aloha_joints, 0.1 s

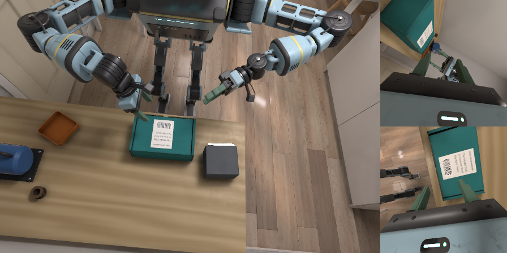R joints 132 34 -84 99 -73 77 -26, 527 -68 163, 3 40 -92, 100 2 4, 70. L joints 155 71 -127 140 -1 -14 19, 483 139 201, 61 -76 -20, 31 0 95, 60. Torso joints 300. Base. Camera 894 60 888, -40 4 -92, -8 99 8
[2.706, 1.238, -2.221, 2.439, -0.025, -0.243, 0.330, 0.55, 2.308, 0.596, -1.470, 1.726, -1.280, 1.348, -0.450, 0.63, 0.300, 0.000, 0.000, 0.000]

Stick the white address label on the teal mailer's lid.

[2.697, 1.237, -2.217, 2.438, -0.030, -0.245, 0.332, 0.55, 2.345, 0.700, -1.459, 1.781, -1.224, 1.390, -0.485, 0.63, 0.302, 0.000, 0.000, 0.000]
